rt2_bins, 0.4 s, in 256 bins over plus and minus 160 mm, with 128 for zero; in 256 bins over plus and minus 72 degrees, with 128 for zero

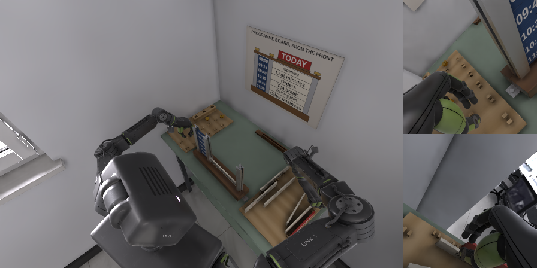R 504 -302 79, -3 -9 -100, -31 -95 10, 13, tips 15 33 124, 23 61 125, 6 61 125, -10 40 66, -22 39 60. L 542 379 67, 0 0 -100, -86 50 0, 16, tips 15 -31 124, 23 -62 126, 6 -62 126, -10 -40 66, -21 -39 59. Base. Camera -9 -232 939, 50 46 -73, 57 -81 -12

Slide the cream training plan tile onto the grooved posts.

0 128 127 119 128 128 128 220 128 128 128 128 128 128 128 128 128 128 128 128 128 128 128 128 128 128 128 128 128 210 128 128 128 128 128 128 128 128 128 128 128 128 128 128 128 128 128 128
